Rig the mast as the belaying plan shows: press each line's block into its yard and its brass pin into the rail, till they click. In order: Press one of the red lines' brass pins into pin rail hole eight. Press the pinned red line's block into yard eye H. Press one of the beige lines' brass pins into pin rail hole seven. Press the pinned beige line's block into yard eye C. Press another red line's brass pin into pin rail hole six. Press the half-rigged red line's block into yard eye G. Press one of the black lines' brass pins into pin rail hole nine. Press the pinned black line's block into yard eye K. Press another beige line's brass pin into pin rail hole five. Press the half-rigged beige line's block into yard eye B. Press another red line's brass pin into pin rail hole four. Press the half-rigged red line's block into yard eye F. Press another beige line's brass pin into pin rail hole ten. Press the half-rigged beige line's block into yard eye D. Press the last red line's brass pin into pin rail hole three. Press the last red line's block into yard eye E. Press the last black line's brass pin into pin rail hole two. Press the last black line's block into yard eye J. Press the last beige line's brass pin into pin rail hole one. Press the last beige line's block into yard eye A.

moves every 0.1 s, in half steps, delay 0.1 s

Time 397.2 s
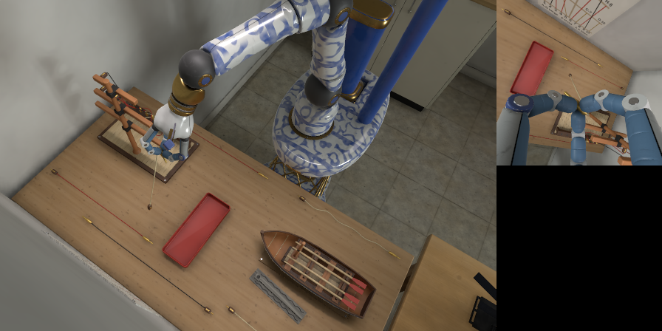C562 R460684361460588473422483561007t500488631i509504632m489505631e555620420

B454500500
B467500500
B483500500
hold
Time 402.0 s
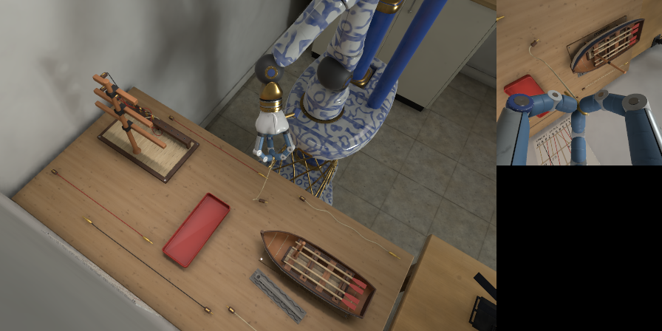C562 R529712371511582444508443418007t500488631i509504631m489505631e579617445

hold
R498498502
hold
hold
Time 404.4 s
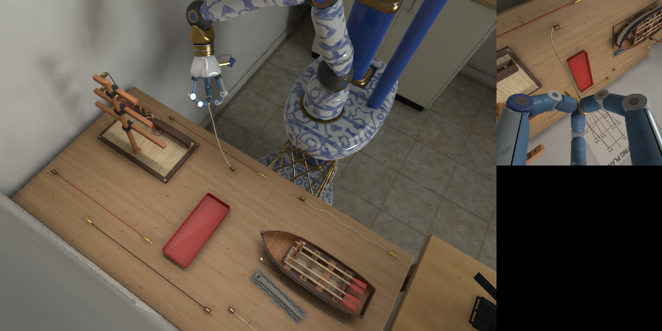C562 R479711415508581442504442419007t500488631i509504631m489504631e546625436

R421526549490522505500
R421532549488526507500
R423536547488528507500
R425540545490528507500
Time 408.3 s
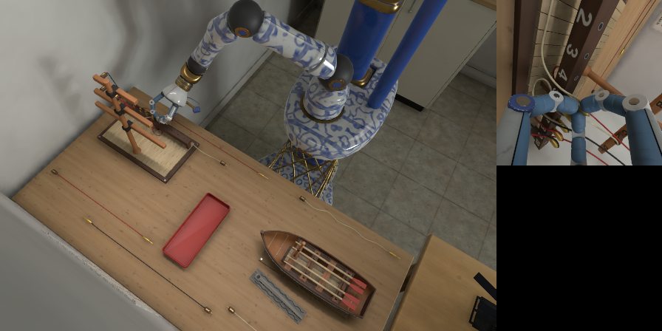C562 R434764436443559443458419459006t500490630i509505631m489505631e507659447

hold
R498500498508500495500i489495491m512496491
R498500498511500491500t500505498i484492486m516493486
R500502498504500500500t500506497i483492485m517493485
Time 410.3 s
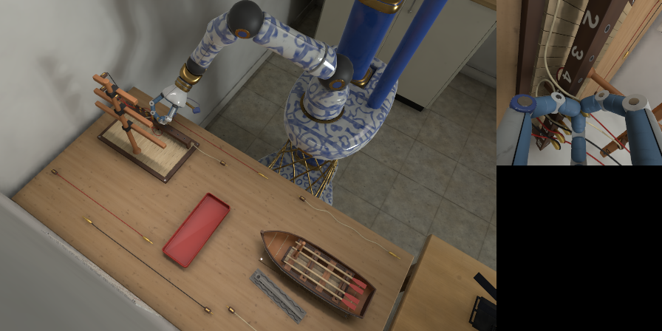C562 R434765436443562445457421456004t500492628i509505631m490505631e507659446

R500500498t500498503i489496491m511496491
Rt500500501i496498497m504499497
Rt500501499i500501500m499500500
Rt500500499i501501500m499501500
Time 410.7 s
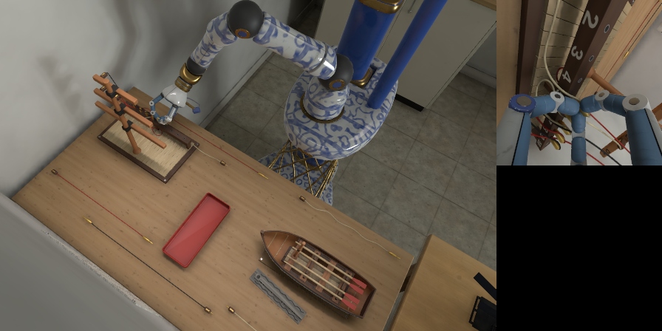C562 R434765436444562445457421456005t500492629i510505631m489505631e508658446

Rt500498499i502501500m498501500
Rt500497500i502501500m498501500
Ri502502500m498502500
R500500500m498502500
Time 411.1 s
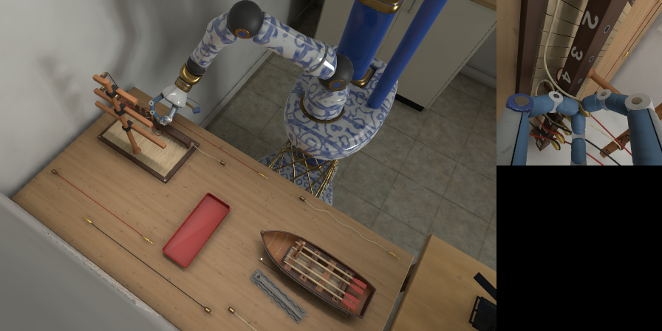C562 R434765436444562445457421456011t500489628i512507632m487507631e507659446

Ri501501500m498501501
R500494500
R500486500m498500501
R500476500502500498500t500498501i501500500m499500500
R500470500506498498500t500496503i502501501m500501501
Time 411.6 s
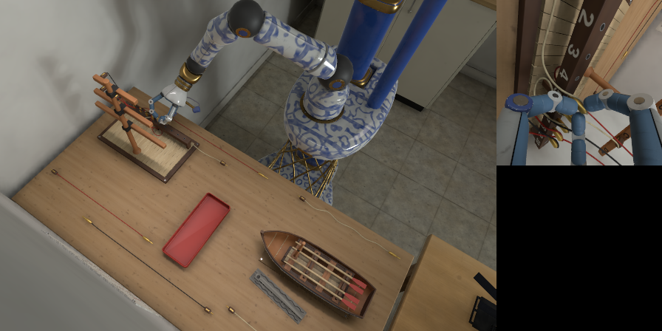C562 R434762436444562445457422455013t500488629i513507632m485507632e509657446

R500470498516494493500t500496503
R498476496527488488500t500497503
R496480496537482482500
R496484496545480479500t500498501
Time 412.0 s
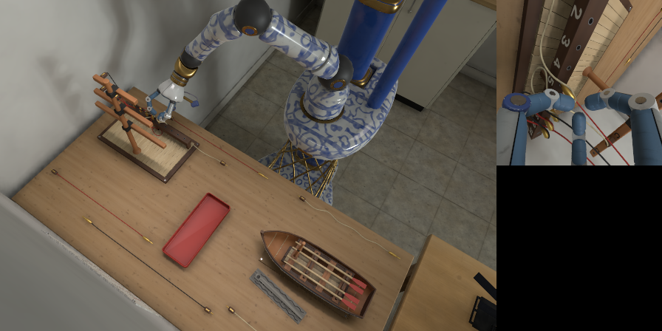C562 R434758435453575453455434439017t500484632i514508632m486508633e513651439

R496486496547476477500
R496488494546474475500e499518422
R496490496544474471500
R496494494544474469500t500503500i498499500m502499500
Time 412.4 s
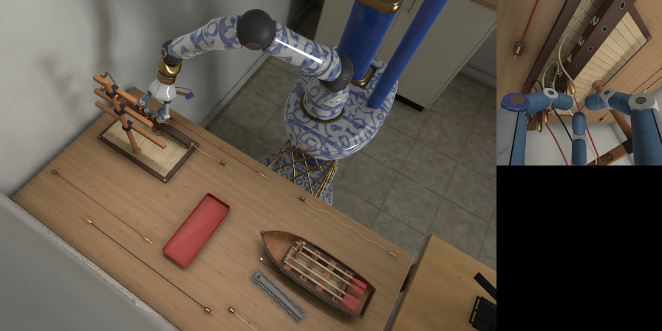C562 R433755435475593474460466415018t500483632i514508632m486508633e513654425

R496500496540474469500t500505500i496498500m504498500
R498504496536474472500t500505500m504498500
R498506498526478476500t500504500i496498500m504498500
R500506498517486483500t500504500i496498500m504498500
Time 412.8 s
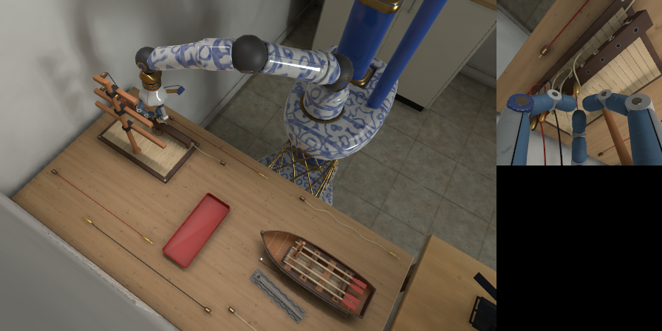C562 R433755435497600497473496404008t500488632i511506633m490506633e509665417

R500504500509494491500t500504500i496497500m504498500
Rt500504500i496497500m504497500
Rt500505500i496497500m505497500
Rt500501499i498499498m502499498
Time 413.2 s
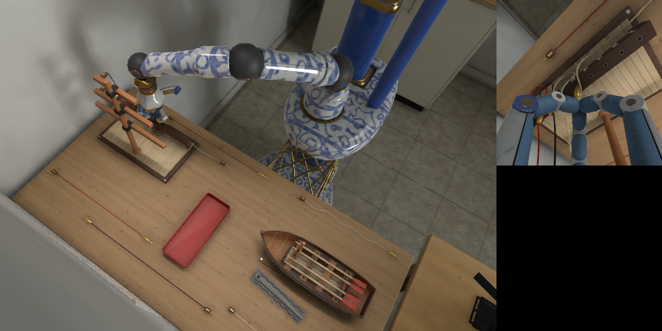C562 R433756436501600501475502403000t500493633i507504634m493504634e508667417

Rt500503498i496498497m504498497
R500508502t500503498i495497497m504497497
R500518506498500502500
R500524506
R500524504
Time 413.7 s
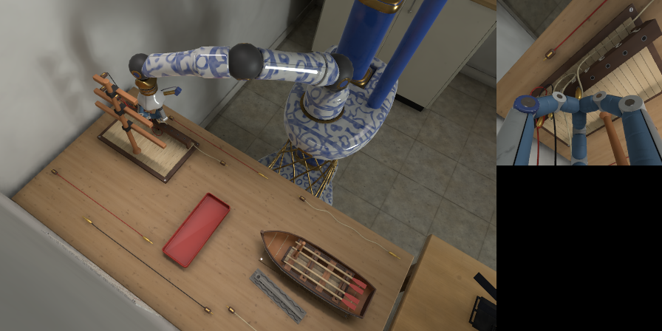C562 R433759436500600500475501403000t500492633i507504634m493504634e507668417

R500522502
R502522500t500507495i491495493m509495493
R502530500t500515488i481489482m519489482
R500534500t500521482i473485471m526485471
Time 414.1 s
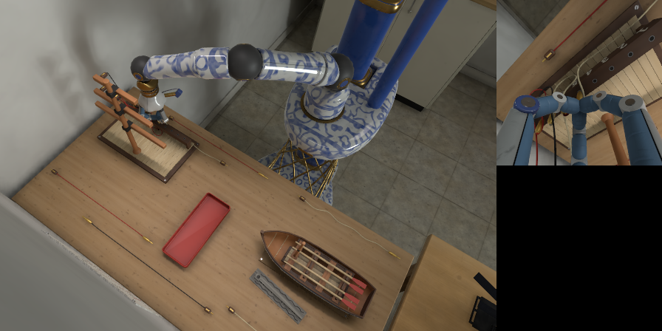C562 R433762436500600500476500403000t500494631i506502632m495503632e506670417

R500530500t500520482i473486470m526485470
R500532500t500520484i473486472m525485472
R500534500
hold
hold
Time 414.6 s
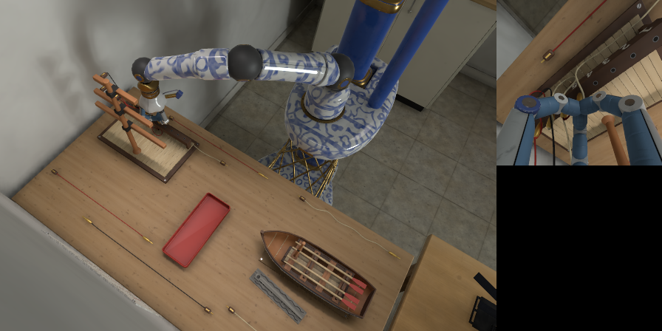C562 R433762436499600500476500403000t500495630i506503630m495504630e506670417

R500530500t500517487i476487477m523486477
R500526500t500507494i486493489m513492489
R500518500t500495501i500501499m498500499e499512492
R500510500t500491503i506504502m493503502
R500494500t500490504i507505503m492504503
R500478500t500493504i507505504m491504504
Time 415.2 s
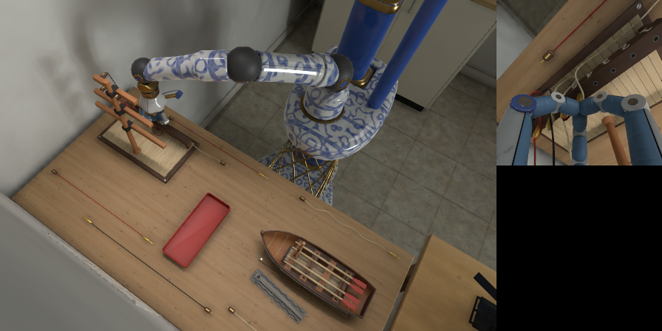C562 R433762436500600500475500403002t500490630i508504630m493505630e506670417

R502464502i503502503m495503503
R504456506i500500501m499500501
R511458515t500501500m501499500
R520462529500498500500
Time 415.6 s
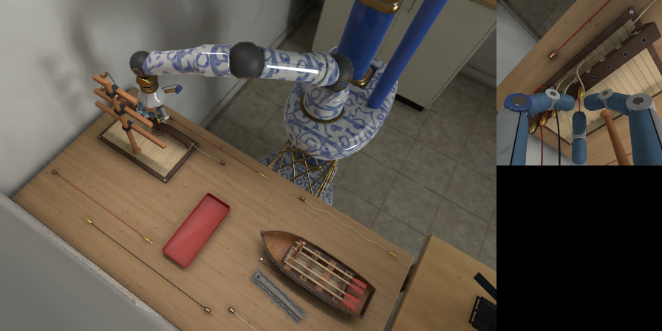C562 R434754438500600500475500403014t500485633i512507633m487507633e509665417

R531466546
R538468560500500500500
R538476560m501500500e517466513
R536482554
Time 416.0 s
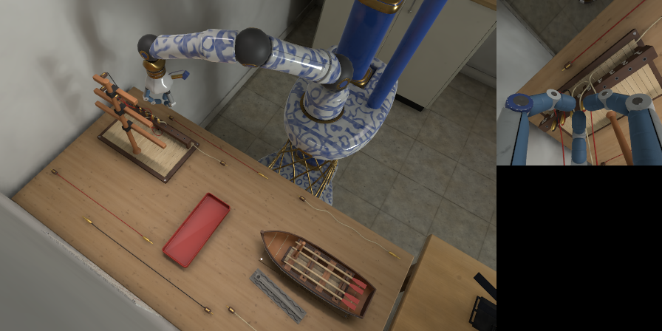C562 R440748448500600500476500403012t500486633i512507633m487507633e512658420

R527488538
R518490525
R509496513
hold
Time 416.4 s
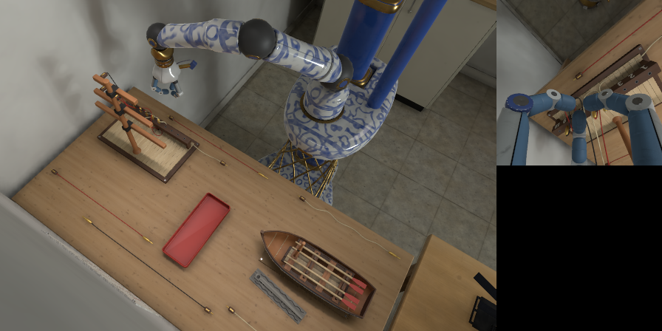C562 R446746455500600500476500403012t500486633i512507633m488507633e514653422

hold
hold
Rt500497502i502501502m498501502
Rt500483511i515508511m485508511
Rt500462517i536521517m464521517
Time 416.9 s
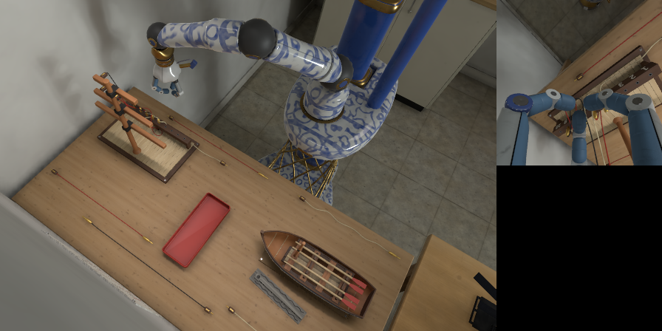C562 R445746455500600500476500403015t500484634i514508634m487508634e514653422

Rt500446512i546527512m454527512
Rt500454503i540523503m459524503
Rt500470496i527515496m473516496
hold
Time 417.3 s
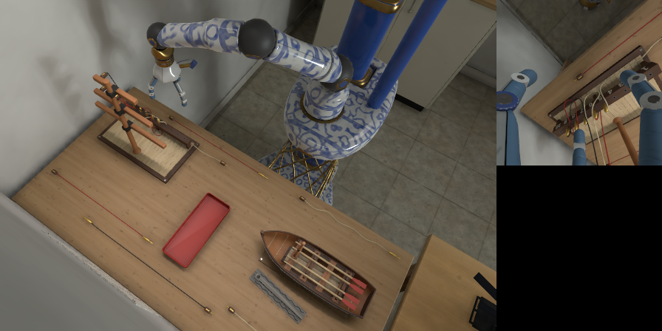C562 R445746455500600500476500403136t500423648i565538649m434538649e514653422

hold
Rt500498500
Rm499500500
hold
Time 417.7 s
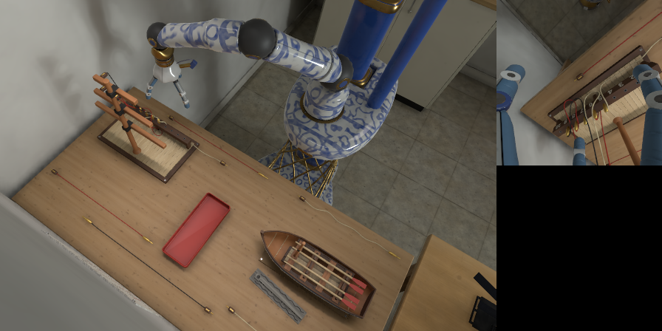C562 R445746455500600500476500403142t500418647i571541646m429541646e514653422

R502498498500502500500t500509500i495497500m505497500
R508498497500506498500t500512500i490495500m511494500
R516496495498512496500t500511500i490494500m510494500
R521496491498518494500t500508500i490495500m510494500
R531494488497524492500t500506500i490494500m510494500
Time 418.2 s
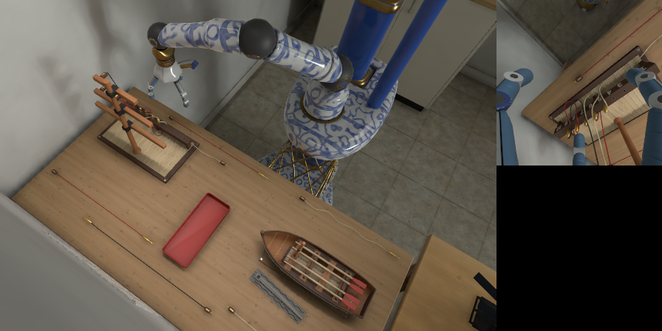C562 R448745454502600499470500405123t500430647i560535647m440535647e515652421

R537492486495530490500t500505500i490494500m510494500
R541492487495534490500t500505500i490494500m510494500
R541492485497534488500t500507500i490494500m510494500
R541492485497532488500t500508500i490494500m510494500e513494483
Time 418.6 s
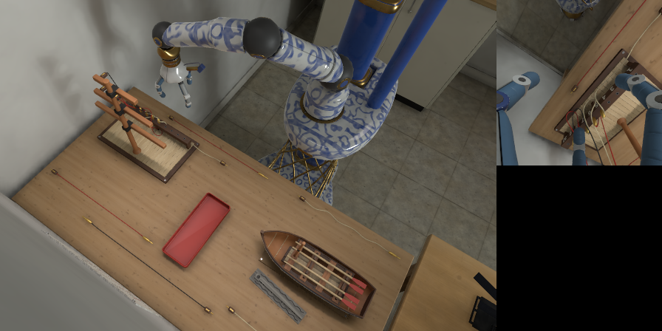C562 R456744451507600496449500414100t500438647i548528647m452528647e518649419

R541492485497532488500t500508500i490494500m510494500
R541492485497534488500t500508500i490494500m510494500
R541492485499534486500t500509500i489494500m511494500
R539494483499534486500t500509500i489494500m511494500
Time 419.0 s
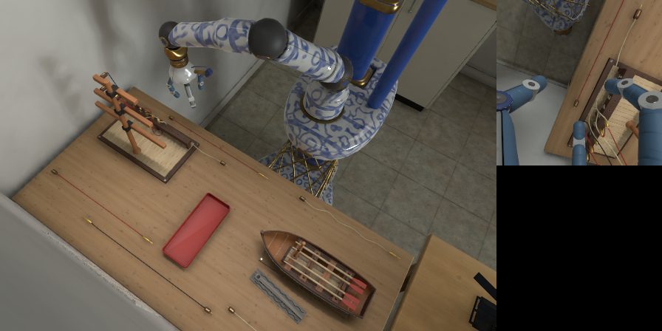C562 R465742448514599491430504429074t500448647i536521647m464521647e521647416

R537498482499532486500t500511500i489494500m511494500
R531504478501532486500t500512500i489494500m511494500
R524510472501532484500t500513500i490494500m510495500
R516518469501532484500t500513500i495497500m505497500e493520478
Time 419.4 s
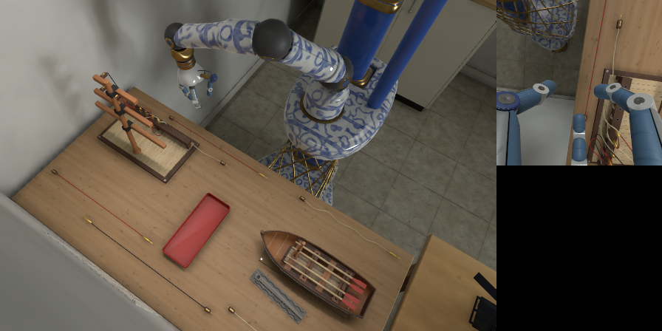C562 R472742444521597488416511447045t500462647i523513647m477513647e523648414

R512522467501532486500t500513499i496498499m503498499e488524477
R510526463503532486500t500505498i493496497m506496497
R512526463503532484500t500513494i481489490m519489490
R510526463503532484500t500504501i501500501m500500501
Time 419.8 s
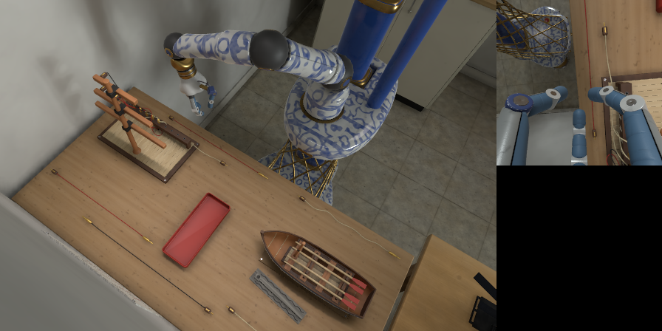C562 R475747436528595484407522469025t500475646i515509645m484509645e521653409

R510526463505532484500t500507499i495497498m505497498
R510526465505532484500t500495503i510506505m491505505
R512526465505532484500t500498502
R510526465505530484500t500498502
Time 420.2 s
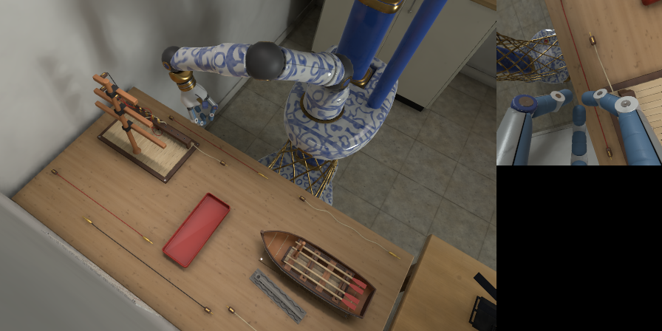C562 R477752429534592480406534492018t500480646i514508645m487508645e519658405

R510526463505530484500
R510526463507530484500e493530480
R512526465507530484500m499501500e495530480
R512526465509530481500e495530482
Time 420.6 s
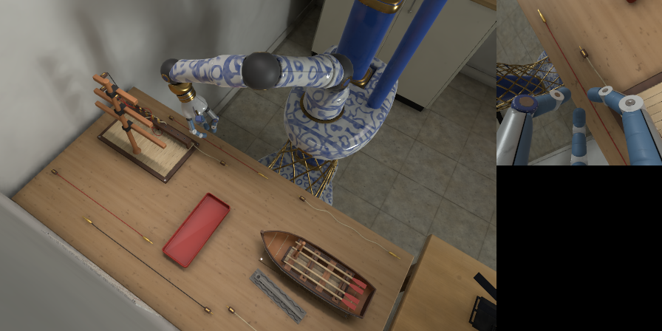C562 R480758421541588476412545515025t500479647i518511647m483510647e517664402

R510526465509530481500
R508526465507528484500
R508522469507524486500
R506516476505518488500
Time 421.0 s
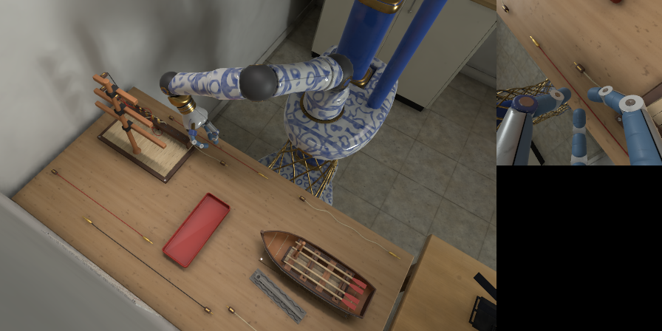C562 R482763414546584472423553535026t500479647i518511647m482511647e516670399

R505512484503512492500
R503506492502508496500
hold
hold
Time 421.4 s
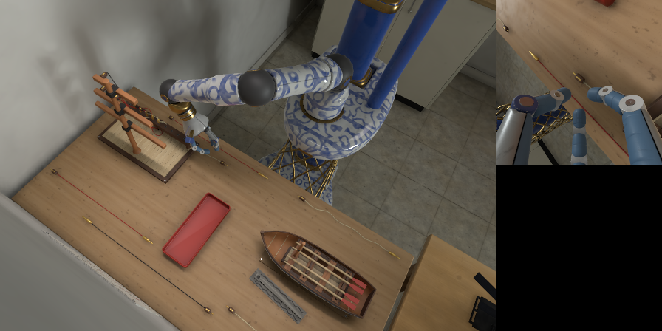C562 R483765410548583471429556543026t500479647i518511647m482511647e515671398

R500500500
hold
R504506498
R510514493
R519528489500502500500
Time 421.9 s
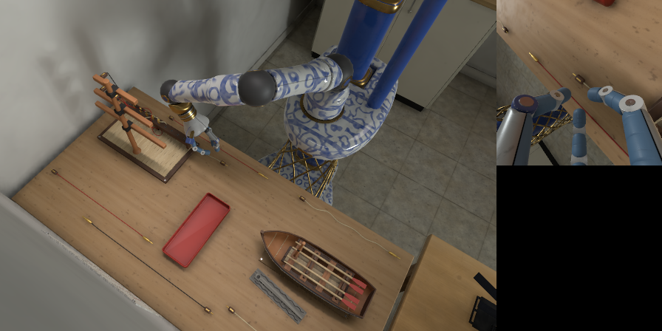C562 R484767410548583470429556543026t500479647i518511647m482511647e516672398

R527542484
R533548482500504498500e507522478
R531546482
R525536484
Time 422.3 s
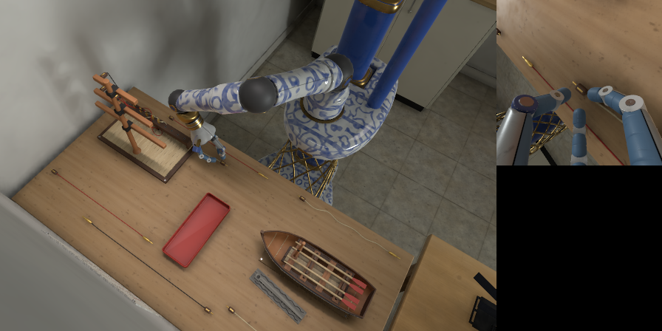C562 R490776406548582469431557544026t500479647i518511647m482511647e517675394

R517528491
R510518493
R504512498
R502510498
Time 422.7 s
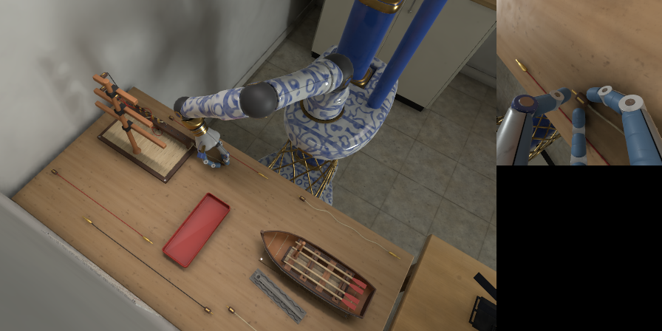C562 R492780405548582469431557545024t500479647i518508646m483508646e517677393

hold
Ri501504501m498504501
Rm498505502
Ri502505502m498506502
Rt500506500i497502502m503502502
R502510498i497501501m503501501
R502512498t500506499i497501501m503501501
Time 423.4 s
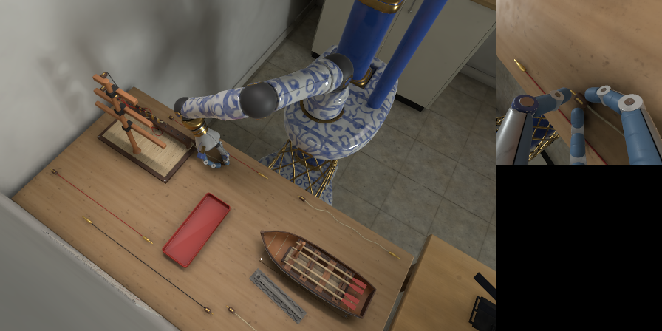C562 R492780405548582469431557545019t500482647i516507646m484506646e517677393

Rt500506499i497501501m503501501
Rt500504500i497502502m503502502
Rt500503498i498503500m502503500
Rt500505497i495501498m505501498
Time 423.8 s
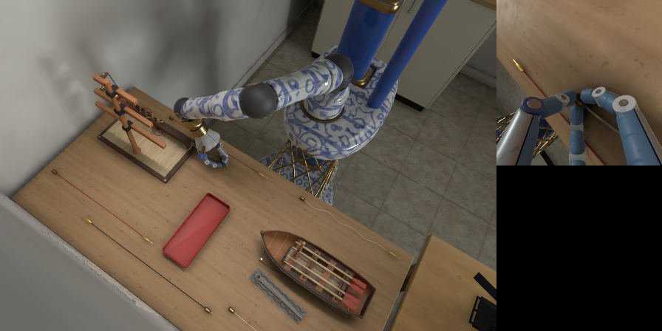C562 R492781405548582469431557544011t500487647i513504645m487503645e517678393

R504508500
Ri494501498m506501498
R502506500
R502504500
R502502500
R502494500
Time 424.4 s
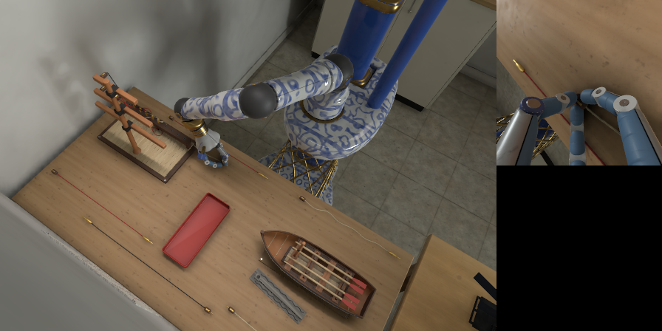C562 R492781405548582469431557544010t500488646i512504644m487504644e517678393

R502486500t500505498i493499498m507500498
R500474500i491497496m508498496
R500464500i490496495m510496495
R500464500t500502499i489496494m511496494
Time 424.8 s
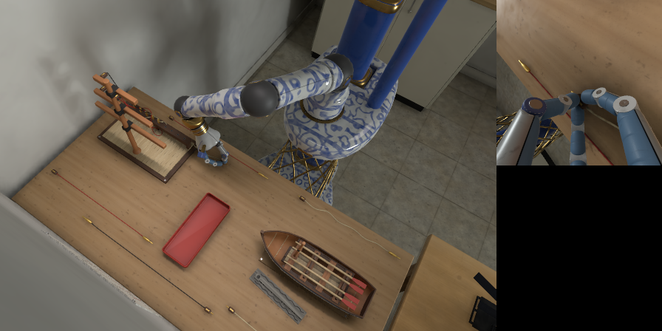C562 R492776405548582469431557545007t500492644i512504645m487504645e518674393

R500470500i488496493m512496493
R500480502t500503498i487496493m513496493
Rt500504498i486496492m514496493
R500498500t500504498i484496492m515496492
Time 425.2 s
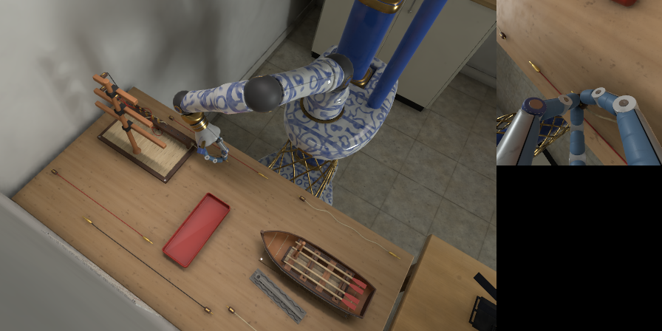C562 R492772405548582469431557544006t500493644i512504644m488503644e520671393

Rt500504498i483495491m517495491
Rt500504498i482495490m518495490
R498494502502502502500e504500496
R496482506502508502500i482495489e508490497
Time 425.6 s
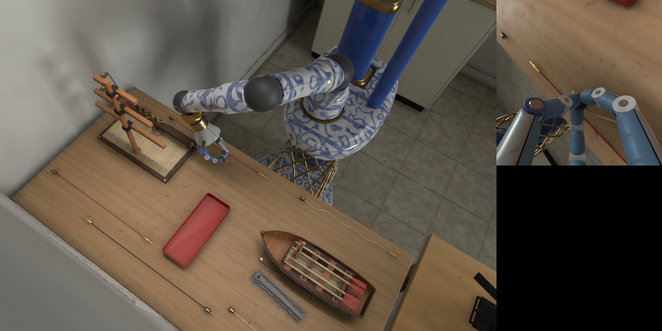C562 R492772405547583470431556545005t500493643i511503644m488503644e520671393

R493462511502518504500i481495489m519495489e512472503
R489440519504526504500i481496489e519456509
R486420525506536506500m519496489
R484404529506544506500
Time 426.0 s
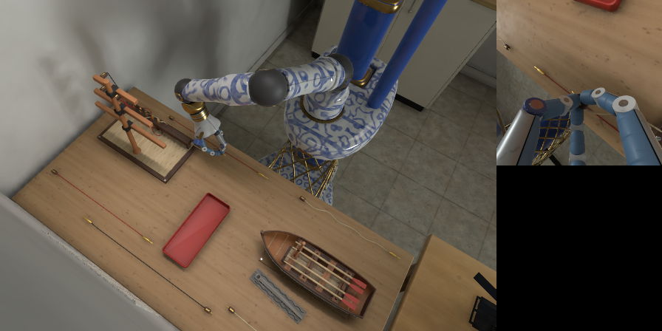C562 R490760408538585464439552559005t500493643i511504644m488503644e524662395

R482394533504548506500t500503499e540428523
R482394533502548506500i480496489e542434523
R480394531502548504500m520496489e544438525
R480394531500548504500e544442525
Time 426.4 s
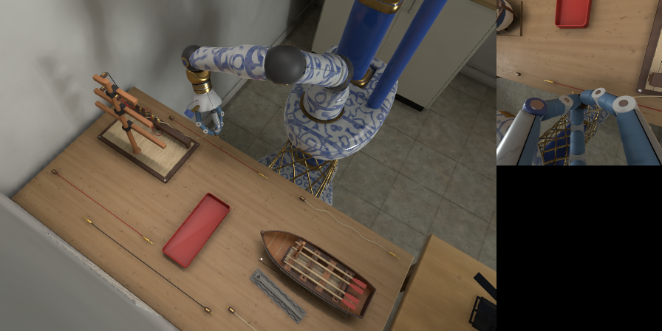C562 R485738415520587456461548578005t500494644i511504644m488503644e533647400

R476402534496550502500t500502499e538452526
R468420532494550502500i480497488m520497489e524466524
R454448529492548503500e503486520
R440482526490548503500
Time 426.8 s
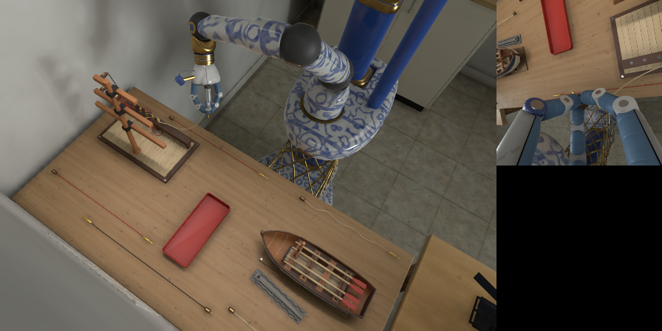C562 R478721421500586449490551586005t500494644i511504644m488504644e538640405

R425514525490548501500t500501499i480497489
R413538524488548501500m520497489
R407552524484548501500t500501500e435546514
R405556522482548501500e435552516
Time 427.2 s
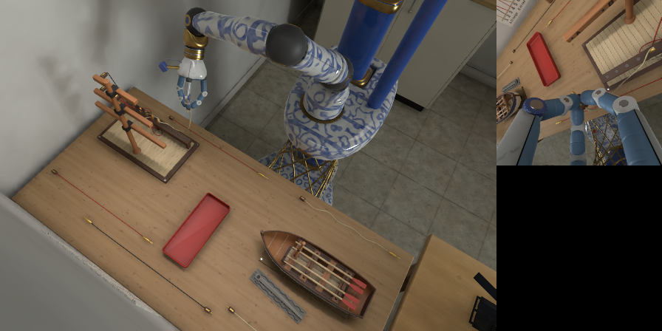C562 R460727426482581444519558579005t500493644i511504644m488504644e527646408

R411552516484542503500t500501500i480497488e445548516
R420548507486536503500e457544513
R435540492488526503500
R448532477492516503500
